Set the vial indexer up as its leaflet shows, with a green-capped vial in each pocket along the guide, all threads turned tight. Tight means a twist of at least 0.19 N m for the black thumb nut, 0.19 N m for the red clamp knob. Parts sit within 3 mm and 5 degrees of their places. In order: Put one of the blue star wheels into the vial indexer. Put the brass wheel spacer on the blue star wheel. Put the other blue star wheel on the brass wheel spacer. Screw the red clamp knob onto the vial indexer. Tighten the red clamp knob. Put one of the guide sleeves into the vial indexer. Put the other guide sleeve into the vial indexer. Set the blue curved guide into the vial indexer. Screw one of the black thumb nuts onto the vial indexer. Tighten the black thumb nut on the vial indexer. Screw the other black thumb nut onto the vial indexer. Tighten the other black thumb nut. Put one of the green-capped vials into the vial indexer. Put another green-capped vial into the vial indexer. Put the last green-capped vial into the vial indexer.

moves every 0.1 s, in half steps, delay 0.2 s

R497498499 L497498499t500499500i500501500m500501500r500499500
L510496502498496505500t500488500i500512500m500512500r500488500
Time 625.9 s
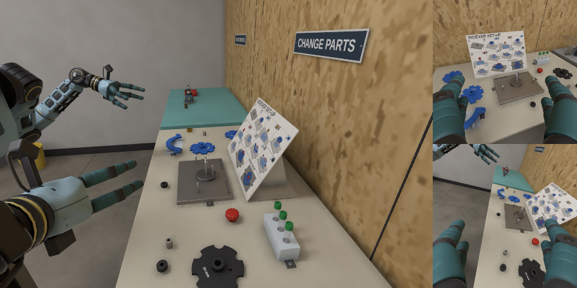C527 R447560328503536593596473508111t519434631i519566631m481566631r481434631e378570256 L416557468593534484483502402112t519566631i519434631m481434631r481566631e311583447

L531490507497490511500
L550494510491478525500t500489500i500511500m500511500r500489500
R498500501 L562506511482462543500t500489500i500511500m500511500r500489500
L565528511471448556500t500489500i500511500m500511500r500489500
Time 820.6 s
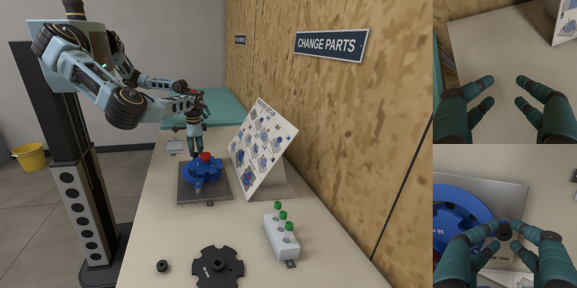C527 R475614462500600500464500593014t519485631i519515631m481515631r481485631e437546397 L482607557562576482473500404031t519524631i519477631m481476631r481523631e374557587

R499500498500346500500e520470499
R499500498500344500500
R499500498500344500500
R497502499500346500500
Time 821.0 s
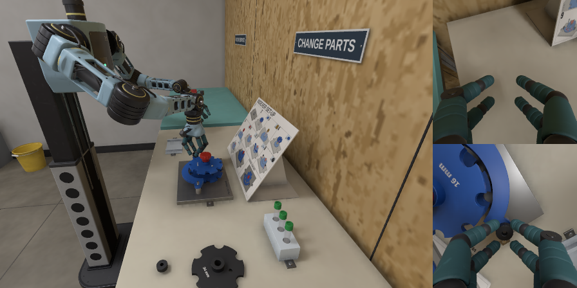C527 R475615463500600500407500537014t519485631i519515631m481515631r481485631e439542397 L482607557562576482473500404031t519524631i519477631m481476631r481523631e374557587

R499506498502350499500
R496508497502368499500
R498508496500390500500t500505500i500495500m500495500r500505500
R496506497500428500500
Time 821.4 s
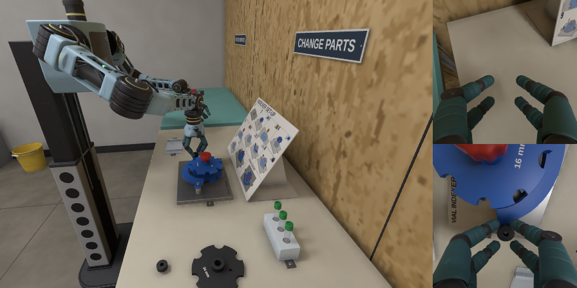C527 R476615463500600500414500450014t519485631i519515631m481515631r481485631e442538397 L482607557562576482473500404031t519524631i519477631m481476631r481523631e374557587

R499502498500460500500t500505500i500495500r500505500
Rt500505500i500495500m500495500r500505500
Rt500505500i500495500m500495500r500505500
Rt500505500i500495500m500495500r500505500
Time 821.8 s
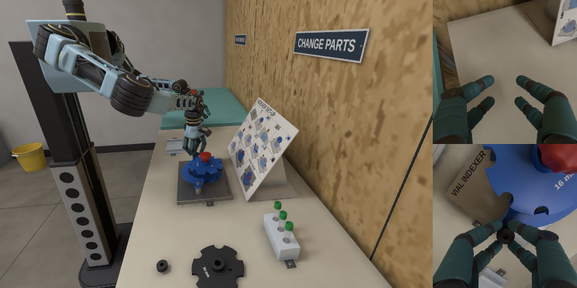C527 R475616462500600500440500420004t519490631i519511631m481511631r481489631e442537397 L482607557562576482473500404031t519524631i519477631m481476631r481523631e374557587

R497498499500504500500t500502500m500499500r500503500
R497498499500528500500t500504497i500492496m500492496r500507496
R497500499500560500500t500509494i500486492m500485492r500514492
R497500499500596500500t500512493i500481489m500480489r500518489
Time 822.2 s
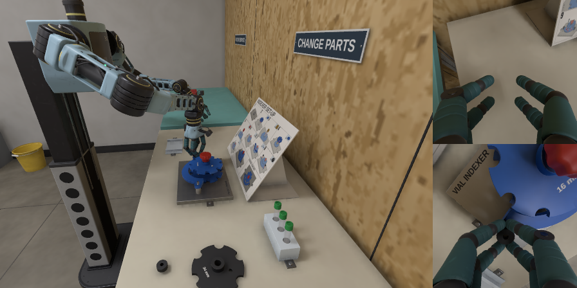C527 R476616462500600500440500420000t519494632i519508632m481509632r481493632e442538397 L482607557562576482473500404031t519524631i519477631m481476631r481523631e374557587

R498498501500624500500t500508496i500488494m500488494r500511494
R498498501500642500500t500509496i500487493m500486493r500512494
R498498501500650500500t500510495i500485492m500484492r500513493e490516503
R498498501499654498500t500511495i500484491m500482491r500515492
